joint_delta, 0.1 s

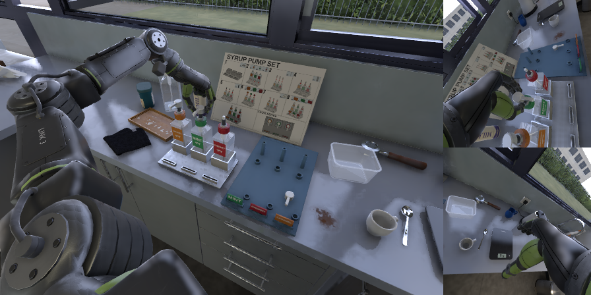R joints 99 23 -62 79 -119 100 -133, 585 -108 372, 0 0 -100, 100 0 0, 96, tips 15 -12 123, 21 106 124, 4 106 125, -13 107 122, -28 104 102. L joints 113 88 -104 72 118 -73 -52, 432 562 214, 3 -1 -100, -83 56 -3, 22, tips 15 -29 123, 24 -67 125, 5 -66 125, -10 -43 56, -22 -42 51. Torso joints 448. Base. Head 48 41. Camera 79 66 576, 50 56 -66, 74 -67 0

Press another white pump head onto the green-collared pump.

L505499506499496491505509t500505500i500496500m500495500r500501501l500500500 B500500500
